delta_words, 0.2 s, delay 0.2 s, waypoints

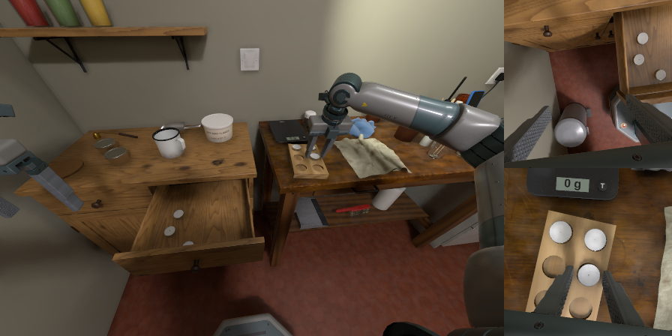R 250 397 532, 0 98 21, 100 0 3, 50. L -480 323 228, 0 100 0, 99 0 12, 128. Base. Head -7 41. Camera 589, 0 66 75, 100 0 0

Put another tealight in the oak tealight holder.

R left 28 up 26 near 16 tipaway 0 open 1 L right 0 tipaway 0 B501500500
